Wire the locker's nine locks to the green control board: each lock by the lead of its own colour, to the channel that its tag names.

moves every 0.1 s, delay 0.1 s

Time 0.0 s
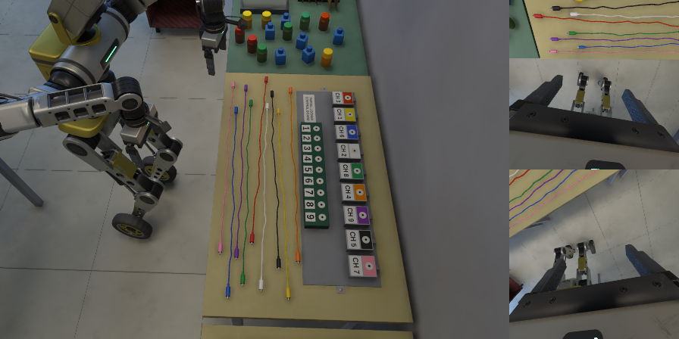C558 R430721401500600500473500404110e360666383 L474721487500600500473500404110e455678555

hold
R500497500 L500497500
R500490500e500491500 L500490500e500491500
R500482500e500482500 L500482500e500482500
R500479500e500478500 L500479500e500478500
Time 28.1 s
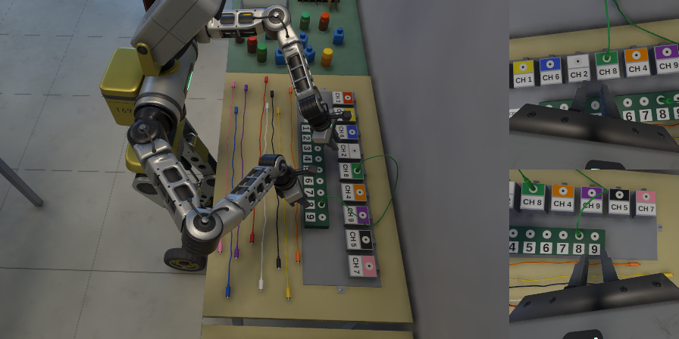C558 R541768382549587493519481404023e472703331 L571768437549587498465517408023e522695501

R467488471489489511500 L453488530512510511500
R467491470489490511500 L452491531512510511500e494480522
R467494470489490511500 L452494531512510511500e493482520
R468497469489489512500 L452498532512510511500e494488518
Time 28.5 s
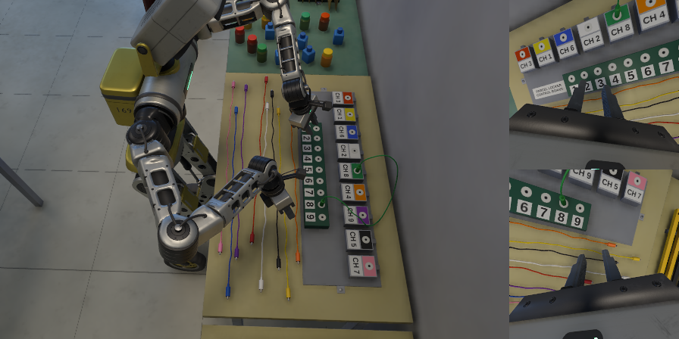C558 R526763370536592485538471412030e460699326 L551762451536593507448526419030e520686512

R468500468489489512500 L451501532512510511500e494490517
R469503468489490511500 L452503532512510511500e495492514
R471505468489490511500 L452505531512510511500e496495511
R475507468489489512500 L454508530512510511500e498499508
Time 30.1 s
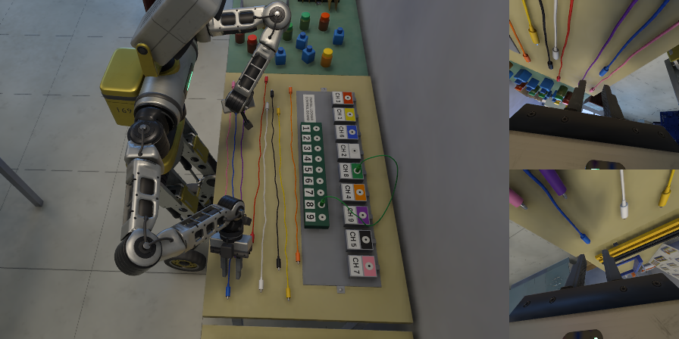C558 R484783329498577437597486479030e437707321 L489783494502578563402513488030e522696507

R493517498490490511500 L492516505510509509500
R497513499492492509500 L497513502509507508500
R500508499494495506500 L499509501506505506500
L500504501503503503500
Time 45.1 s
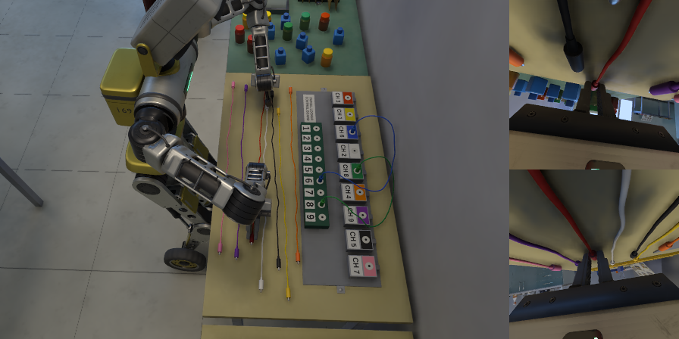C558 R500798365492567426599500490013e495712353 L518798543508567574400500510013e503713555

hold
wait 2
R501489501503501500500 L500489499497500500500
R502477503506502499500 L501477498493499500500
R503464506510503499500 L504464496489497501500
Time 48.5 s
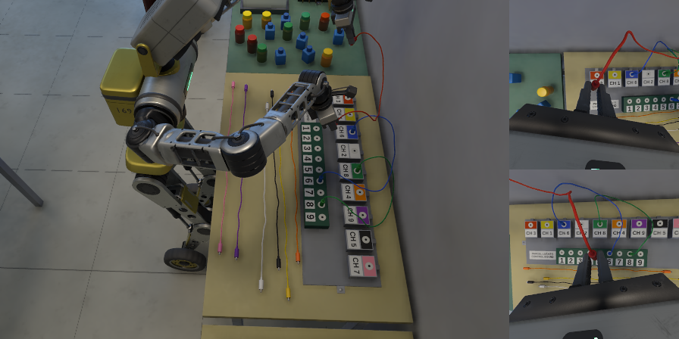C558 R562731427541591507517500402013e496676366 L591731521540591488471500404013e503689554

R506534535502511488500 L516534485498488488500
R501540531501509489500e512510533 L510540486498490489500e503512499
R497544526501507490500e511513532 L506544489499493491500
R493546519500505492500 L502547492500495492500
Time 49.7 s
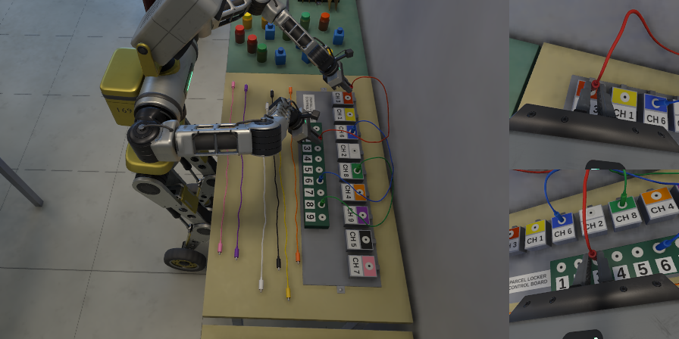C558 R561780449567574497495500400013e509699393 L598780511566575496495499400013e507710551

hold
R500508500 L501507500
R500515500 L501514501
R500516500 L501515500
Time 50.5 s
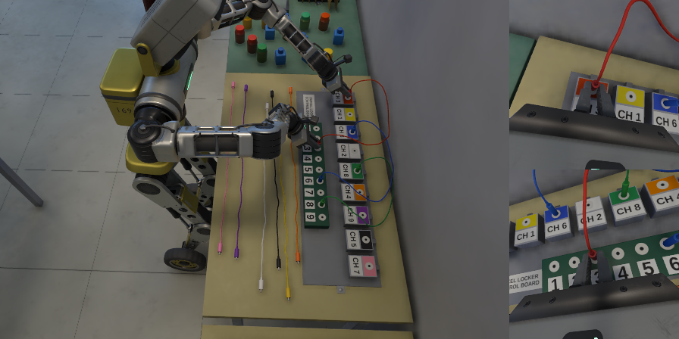C558 R561787449567574497495500400013e509705394 L598787511566575496495499400013e508713549

R499511500 L499513500e501504497
R498515500 L498519500e502508496
R498517500e499514499 L497524500e503509495
R498514500e499511496 L498522500
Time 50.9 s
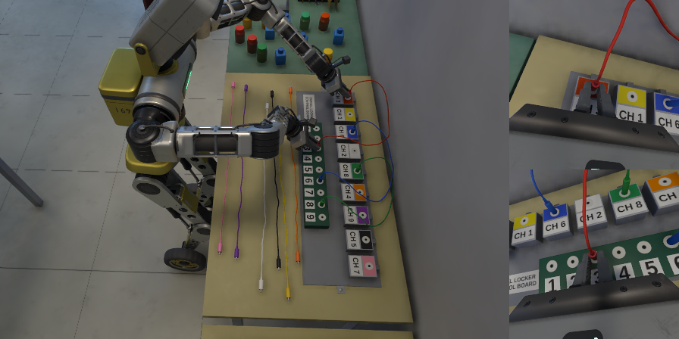C558 R561789449568573497495500400013e509706396 L598788511568573496495499400013e508714549

R498512500e500509499 L498515500
R499507500e500506497 L499507500
R499501500e500502494 L500500500
R499500500 L500498500
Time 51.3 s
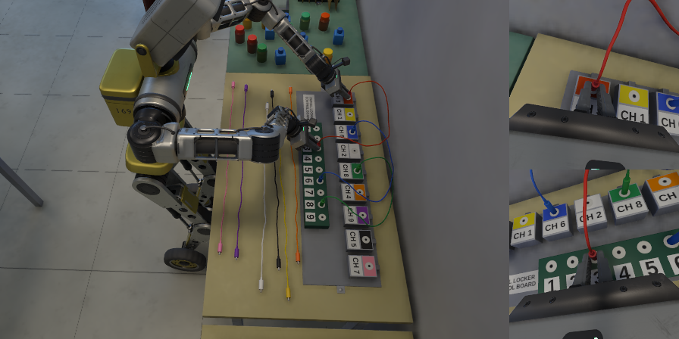C558 R561790449568573496495500400013e509709394 L598790511568574496495499400013e508715548

hold
hold
R499500500500500501510 L500498500500500500510
hold
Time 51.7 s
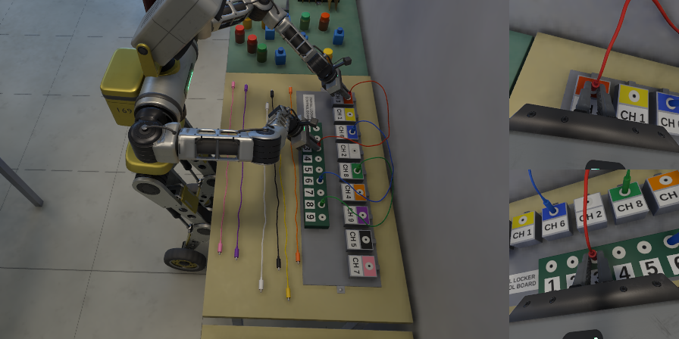C558 R561790449567574497495500400013e509709393 L598789511566575496495499400013e509714548

hold
hold
R498494499 L497495500
R494483497 L493485500
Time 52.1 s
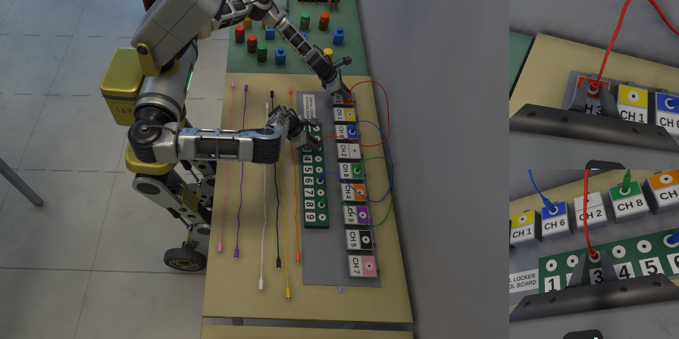C558 R561790449566575497495500400023e509709393 L598789511566575496495499400023e509713548

R490474492497497502500 L488474499503502502500
R485469485493493507500 L481469499508507507500
R482468477490490510500e495460478 L476469498511510510500
R480471469489489511500 L472471497511511511500
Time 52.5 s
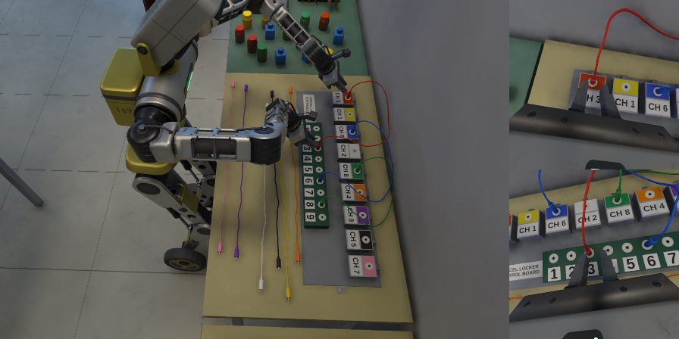C558 R555778445562579496502493400023e508700388 L591777510562579498488507401023e506707553

R479475463489489512500 L470475497511511512500
R479478457489489512500 L468479496511511512500e494479504
R479482453489489512508e482474465 L467483495511511511508
R478486450489490512500e480477465 L466486495512511511500
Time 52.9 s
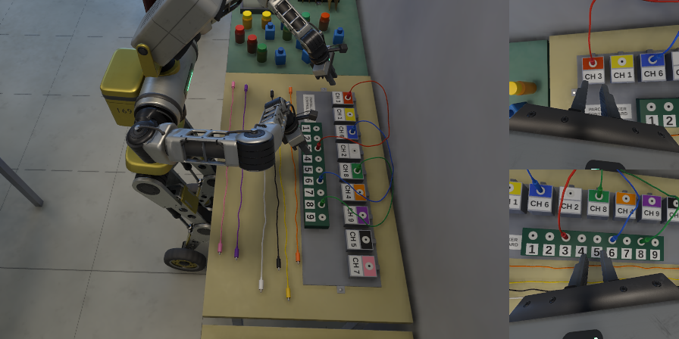C558 R547768431550586493519481404023e503685374 L580767509550587502472518406023e503697556

R478489448489490511500e478482464 L465490495512510511500
R478493447489490511500e477488465 L465493495511510511500
R479496447489490511500e476498462 L466496495511510511500
R480499446489490511500e475508460 L467499495511510511500
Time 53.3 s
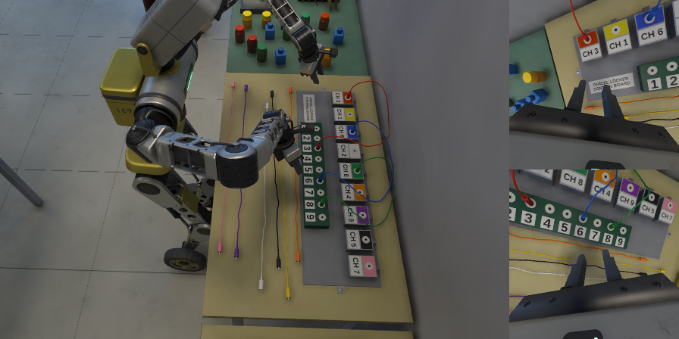C558 R536762406535593485540471413031e493677359 L563762507536593512452529417031e501691556

R480501445489490512500e474515460 L467501494510510511500
R480503446489489512500e473519463 L467503494510510511500
R480506447489489511500e473519468 L467506494511511511500
R480509448489489511500e474521473 L468508494512511511500
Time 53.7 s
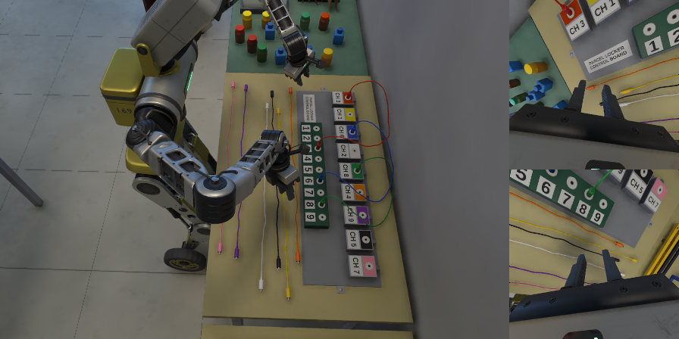C558 R526763383521594475559467426031e481683342 L548763505524595523435533432031e503689554

R482510449489489511500e475518477 L470510494511511511500
R483512451489489512500e477518481 L470513495511510511500
R484514455489490512500e481521485 L472515495511510511500
R485516458488490511500e484519488 L475516495511511511500
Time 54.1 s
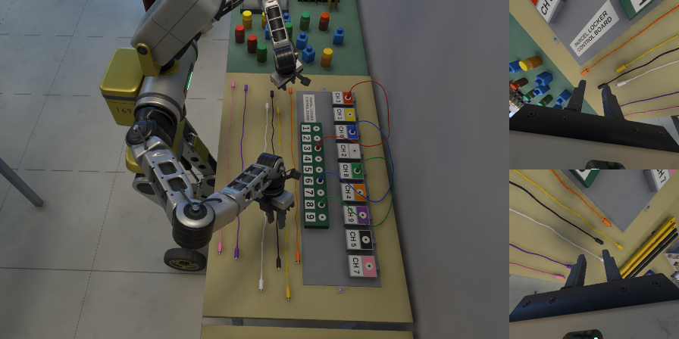C558 R517768361510592463576469442031e469691331 L534768503514592536420532450031e508688548

R486516461488489511500e488515492 L477516496511511511500
R487517465489489511500e490516494 L479518496511511511500
R489518470489489511500 L482519496511511511500
R491519473489489511500 L484519497511510511500
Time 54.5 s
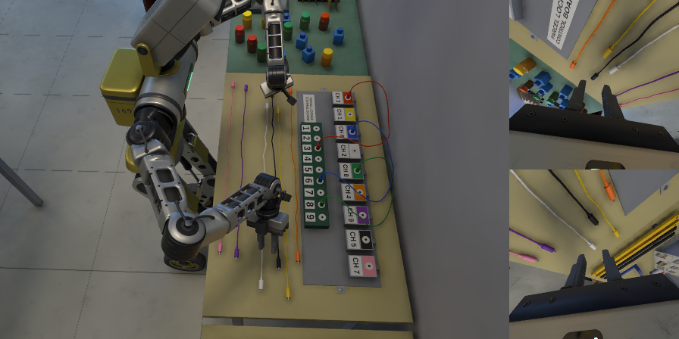C558 R511774346502587451587474458031e463699327 L526774502507587548409526467031e514690537

R492519478489489511500e505513501 L486519498511510511500
R493519482489489511500 L489519498511511511500
R495519486490489511500 L492519498511511511500
R497518490490489511500 L494518498511511510500
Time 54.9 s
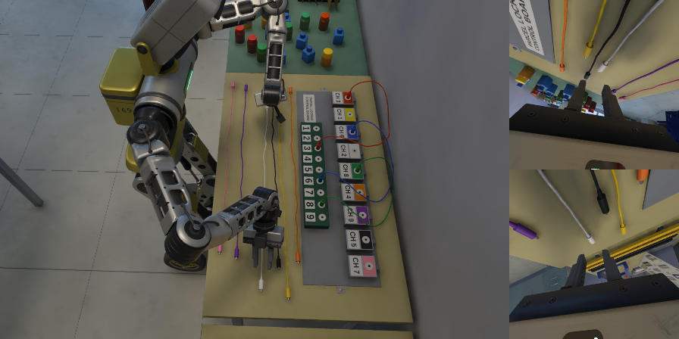C558 R507784335497577436597487479031e464704327 L519784501503577564401513489031e520697525

R498515494490490510500e512516507 L497515499510510509500
R499511497492493508500e511515507 L499511500508507507500
R500506499496496505500e508505505 L499506500505504505500
L500502500
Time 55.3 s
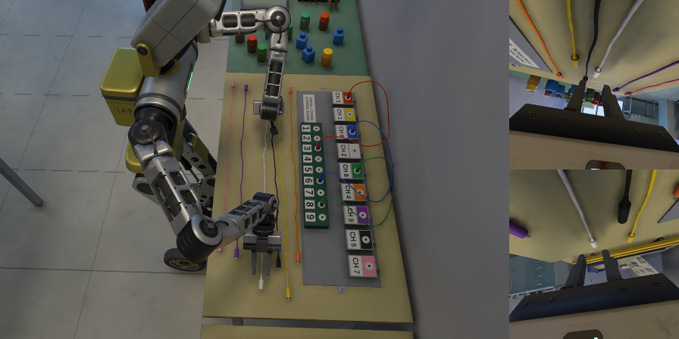C558 R506790333495567426600500493031e470709330 L518790501503567574400501502031e522705514

hold
hold
R500503494500500500491 L500502505499501500490
R500505488e492506496 L499505510499502500500
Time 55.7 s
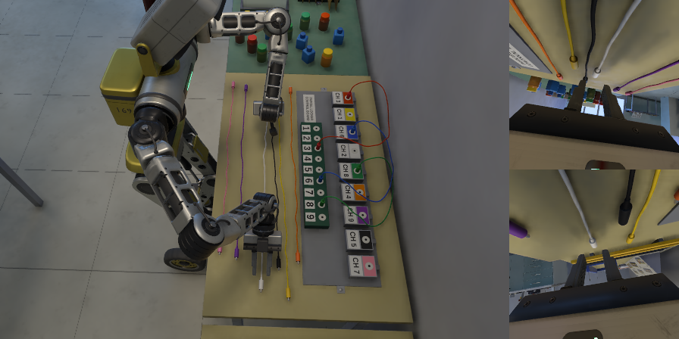C558 R506790333495567426600500494031e471709331 L517790501502567575400500503031e522705513

R500508488e490509495 L499508511500503500500
R500511490 L500511509
R500512493 L500512506500501500500
R500512496 L500512504
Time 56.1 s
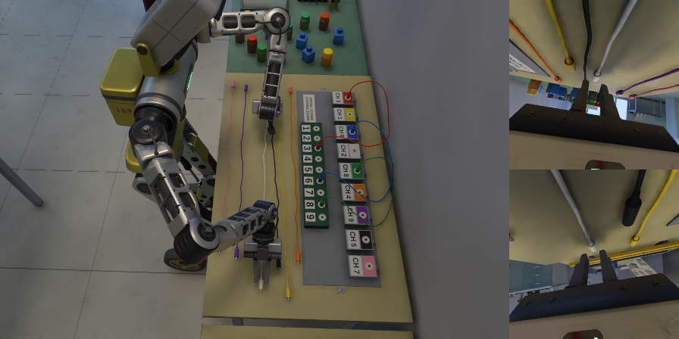C558 R506794328495567426600500494022e468712330 L517794505505567574400500507021e522707516

R499510498 L500510502
R500508499 L500508500
hold
hold
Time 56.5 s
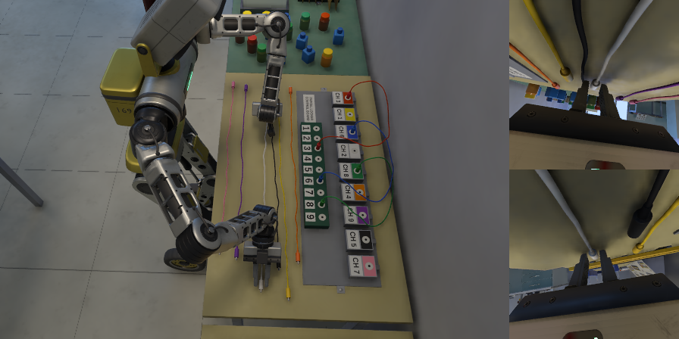C558 R506798327495567426600500494022e469714330 L517798506505567574400500507021e522710516

R500500500500500500478 L500500500500500499479
hold
hold
hold
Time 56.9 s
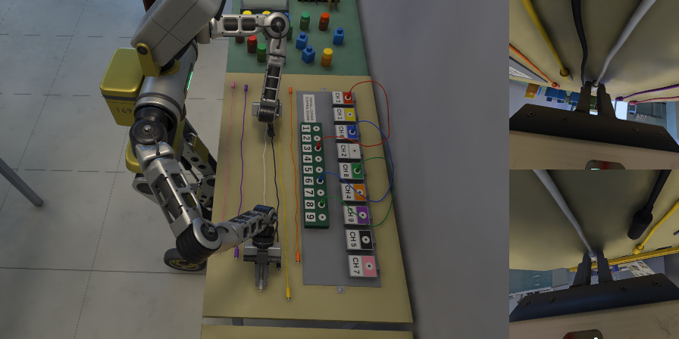C558 R506798327495567426600500494012e469714331 L517798506506567574400501507012e522710515

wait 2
R501489502503500499500 L500489499497500501500
R502477503507501499500 L501477498493499501500
R503463506511503499500 L503464497489497500500
R507455509513505499500 L505455496486495500500
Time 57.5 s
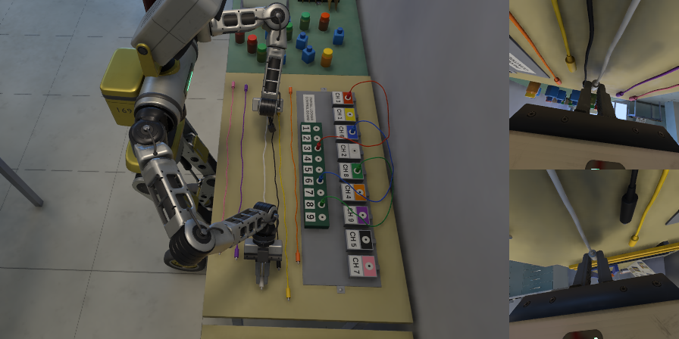C558 R507791328495572431600500493012e466711328 L518791505504572569400500506012e521705519

R511451511514506499500 L507451496485494500500
R514452513515508499500 L510452497485493500500e479466537
R518454515515509498500 L512454497486491500500
R522456516515510498500e506483503 L515456497486490499500
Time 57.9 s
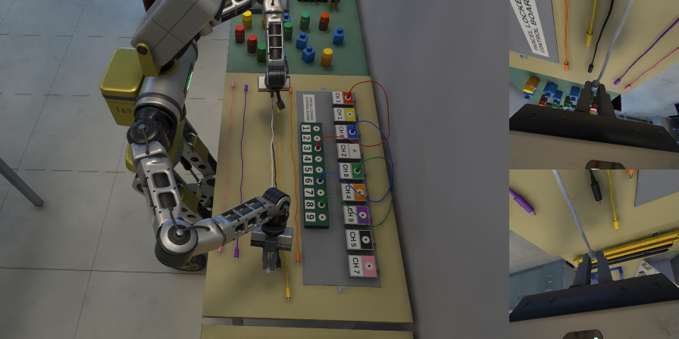C558 R512770333491586449598500482012e458703325 L521770503498586551400501496012e515690536

R525459519515510497500 L517458498486490498500
R527461521514511496500 L518461499486489498500
R528464522513512496500 L519464498486488497500
R530467523512513496500 L521467498487488496500
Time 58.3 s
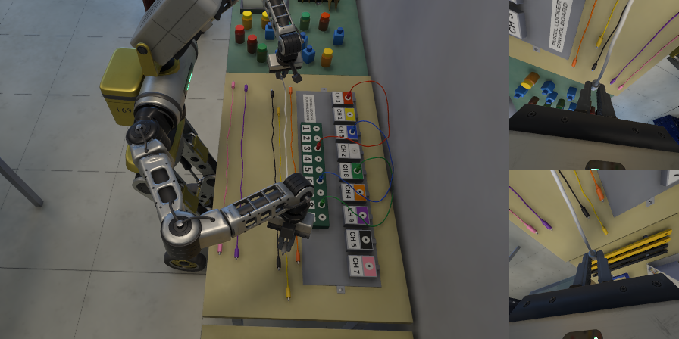C558 R524752341490595471594500466012e463697327 L529752502494595530402500480012e505683549

R531471524512513495500 L522470498488488496500
R532473525512513494500 L522473498488487496500e491494506
R533475526511514494500 L522476497489487495500
R534477527510514493500e521489517 L523478496489487494500
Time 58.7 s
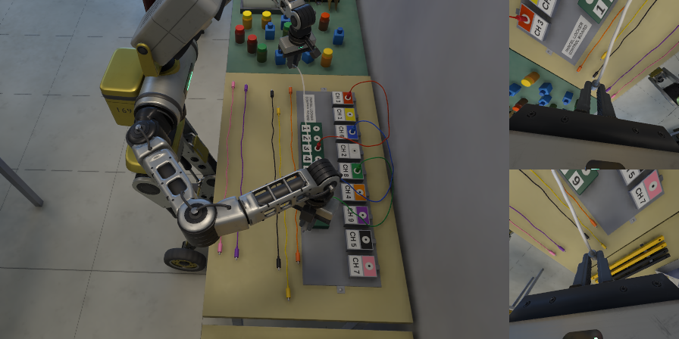C558 R538739352494599490585500448012e472693333 L538739501496599510408500461012e500680554

R534481529509514493500 L524480496489486494500
R534483531509514492500 L523483496490486494500
R535486533509515492500 L523486494491486493500
R535488534508515492500 L523488493491486493500
